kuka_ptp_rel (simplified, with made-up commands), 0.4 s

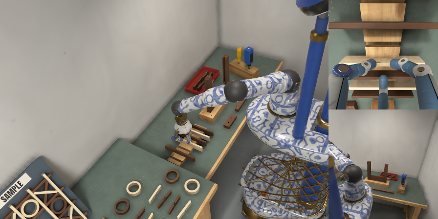R joints -71 64 -49 88 51 55 37, 465 318 69, 1 -7 -100, 86 -50 4, 30, tips 0 -23 146, 20 11 146, -20 12 146. Torso joints 537. Base. Camera -239 1208 1395, 49 -53 -69, -82 -55 -15

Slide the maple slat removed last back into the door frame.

PTP_REL {A1 0.18, A2 3.43, A3 0.42, A4 -0.87, A5 3.12, A6 -1.31, A7 -1.14}
GRIP(25.3)
SET_thumb({thumb_x 0.0, thumb_y 0.9, thumb_z 0.0})
SET_index({index_x -0.9, index_y -0.9, index_z 0.0})
SET_middle({middle_x 1.1, middle_y -1.0, middle_z 0.0})
